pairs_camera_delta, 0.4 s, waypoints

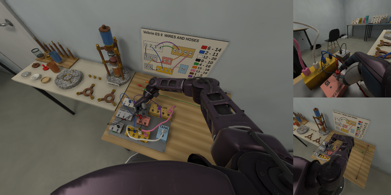R -36 105 619, 6 98 21, -100 7 -4, 2, tips 12 28 104, 15 47 106, 6 37 53, -9 36 47, -18 35 43. Base. Head -5 57. Camera 646, 0 -54 -84

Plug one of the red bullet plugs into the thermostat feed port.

position x=+1 y=+1 z=+3 rotation rx=-0.3 ry=+0.3 rz=+0.5 grip=-2 thumb thumb_x=+2 thumb_y=+14 thumb_z=-5 index index_x=+1 index_y=-16 index_z=-7 middle middle_x=+0 middle_y=+0 middle_z=+0 ring ring_x=+0 ring_y=+0 ring_z=+0 little little_x=+0 little_y=+0 little_z=+0 | base forward=+0 left=+0 turn_left=+0.0 | head pan=-0.1 tilt=+0.0
